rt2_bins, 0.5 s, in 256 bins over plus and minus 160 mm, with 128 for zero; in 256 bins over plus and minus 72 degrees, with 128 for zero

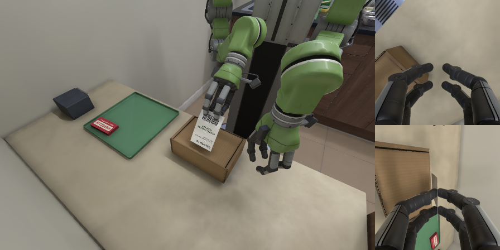R 490 -5 196, 71 0 -71, 71 0 71, 0, tips 19 -5 145, 18 6 146, -18 5 146, -18 -6 146. L 532 173 149, 3 1 -100, 65 76 3, 15, tips 18 16 147, 18 -15 146, -18 -16 147, -18 16 146. Base. Camera 847 158 542, -57 -41 -71, -57 82 -2

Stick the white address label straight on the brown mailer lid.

0 128 127 128 128 128 128 254 128 128 128 128 128 128 128 128 128 128 128 128 128 128 128 128 128 128 225 128 128 128 128 128 128 128 128 128 128 128 128 128 128 128
